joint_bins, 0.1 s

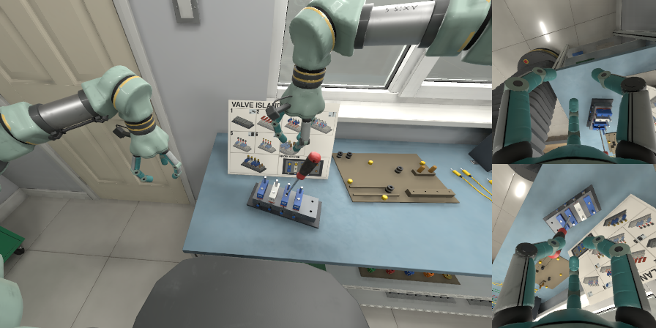R joints 120 21 -110 93 -94 98 -157, 501 -82 1083, 2 -1 -100, 98 22 2, 33, tips 0 -24 147, 21 12 147, -21 12 147. L joints 88 54 -80 111 -130 122 31, 457 279 980, 0 1 -100, 96 27 0, 62, tips 0 39 147, 34 -19 146, -34 -20 146. Torso joints 357. Base. Head 5 46. Camera 107 8 1393, 69 6 -72, 8 -100 0

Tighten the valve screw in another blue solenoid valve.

128 128 128 127 128 128 127 58 128 128 128 128 128 128 128 128 128 128 128 128 128 128 128 128 112 128 128 128 128 128 128 128 128 128 128 128 128 128 128 128
